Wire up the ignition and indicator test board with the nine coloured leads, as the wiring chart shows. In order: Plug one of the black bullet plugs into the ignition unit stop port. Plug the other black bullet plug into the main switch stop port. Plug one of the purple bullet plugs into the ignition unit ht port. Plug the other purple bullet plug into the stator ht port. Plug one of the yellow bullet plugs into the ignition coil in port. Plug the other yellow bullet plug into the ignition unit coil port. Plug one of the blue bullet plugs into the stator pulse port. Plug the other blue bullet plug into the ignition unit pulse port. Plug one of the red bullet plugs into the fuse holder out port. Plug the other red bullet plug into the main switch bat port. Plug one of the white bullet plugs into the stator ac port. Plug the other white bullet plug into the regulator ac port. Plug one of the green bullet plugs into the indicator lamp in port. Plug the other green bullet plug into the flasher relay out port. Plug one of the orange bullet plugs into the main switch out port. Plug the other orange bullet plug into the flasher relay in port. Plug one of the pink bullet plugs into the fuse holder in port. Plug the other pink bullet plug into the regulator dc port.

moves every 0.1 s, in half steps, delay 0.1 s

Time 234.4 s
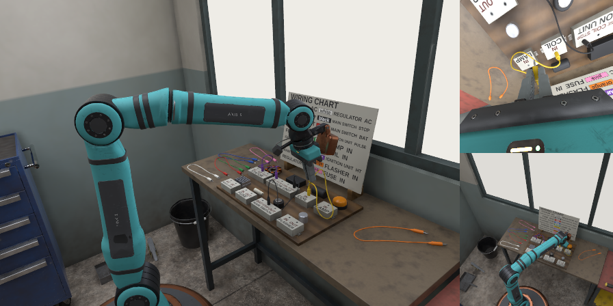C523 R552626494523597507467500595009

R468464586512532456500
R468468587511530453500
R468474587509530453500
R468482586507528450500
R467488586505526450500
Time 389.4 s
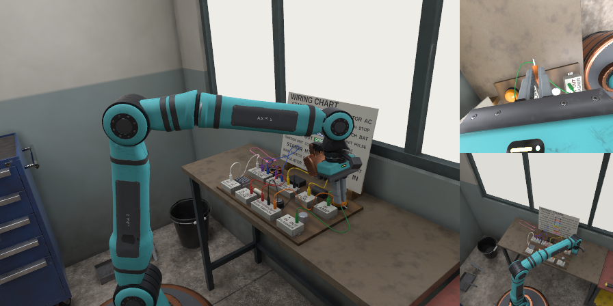C523 R565628459504600492412500453009

R467484516534542513500
R466484517534544511500
R465484518534542511500
R465482516535544507500
R465482515535542507500
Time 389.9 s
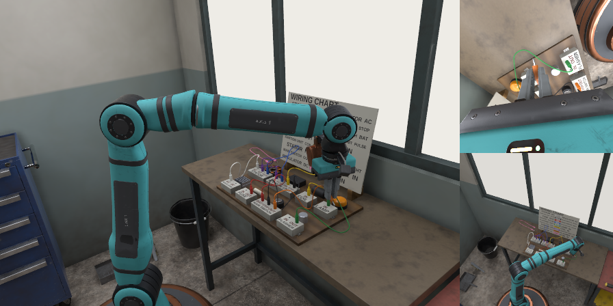C523 R559626463497599514402500480009

R464480515536542503500
R465480515536542501500
R464480517536544499500
R465480517536544497500
R464480517536544495500
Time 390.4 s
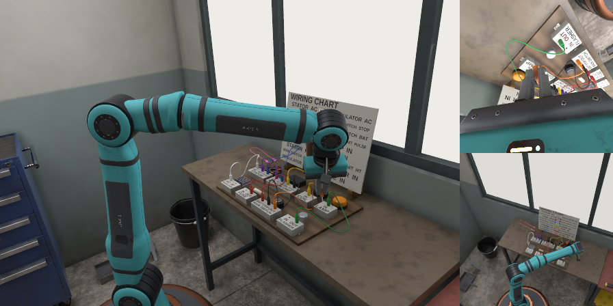C523 R553623466503593536400500508009

R465480517536542493500
R464482515535542491500
R464484515535542489500
R465486515534544488500
R465490515534544488500
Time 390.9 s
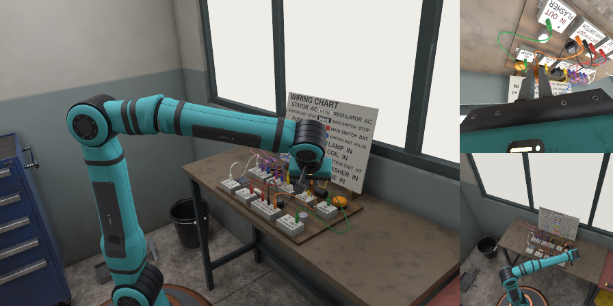C523 R547620469518584552405500532009

R465492515533544486500
R463494516531542482500
R463496516530542480500
R462498515528544480500
R464504514526544478500
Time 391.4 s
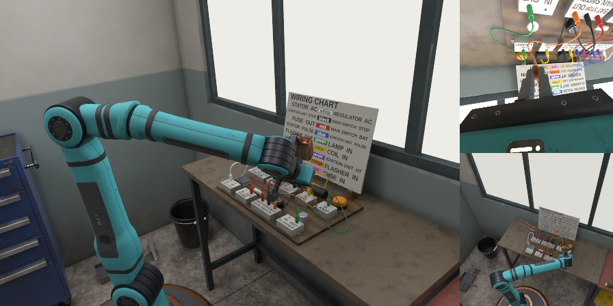C523 R540619472543567560419500559009

R463512514525544477500
R463524515525544474500
R464538514524542473500
R468562510520536477500
R474584509513528482500
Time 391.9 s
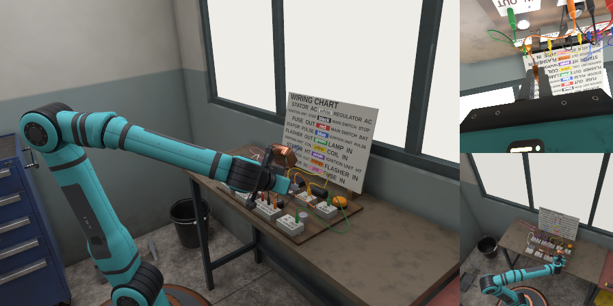C523 R534624475568549554438500578009

R482588504509518489500
R490580500
R494554498
R498530499500502500500
hold
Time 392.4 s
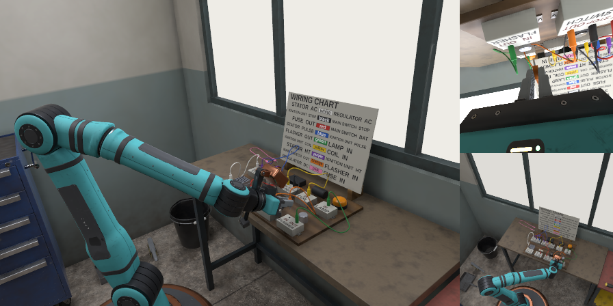C523 R532638476575543550444500583009

hold
hold
hold
R496510495503500495500
R493520493504500493500
R491528492506500492500
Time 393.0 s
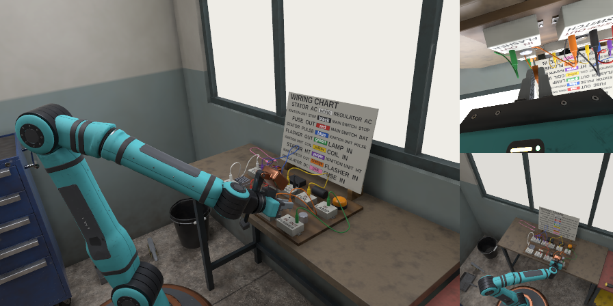C523 R532640476575542550445500583009

R494528494
R495526497
R498524499
R498524499500500500500
R498524499
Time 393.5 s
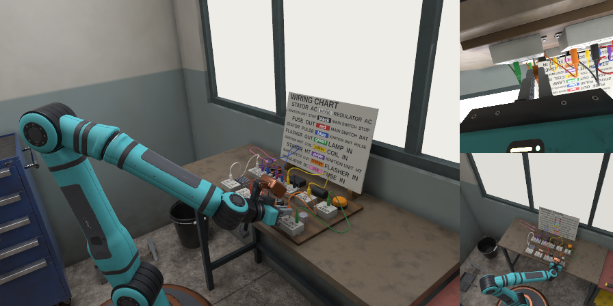C523 R531645475577540551445500583009

R498524499
R498524499
R498520499
hold
R498504499
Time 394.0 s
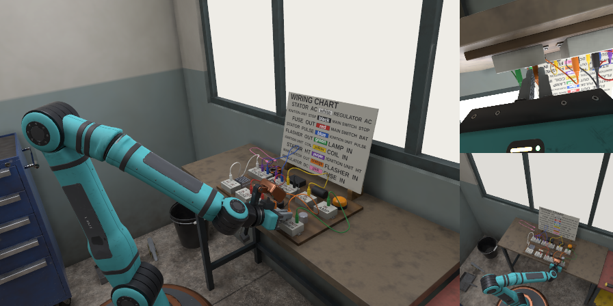C523 R531647475577539551445500583009

R498498499
R498496499
hold
hold
hold
